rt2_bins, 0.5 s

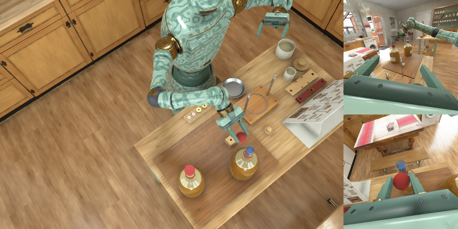R 704 -294 341, 78 -1 -62, -3 -100 -2, 44. L 417 178 363, 45 -89 -7, -86 -41 -30, 110. Base. Camera 949 -731 1545, -39 20 -90, 62 78 -9

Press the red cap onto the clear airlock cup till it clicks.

0 132 128 134 127 129 125 178 128 128 128 128 128 128 0 128 128 128
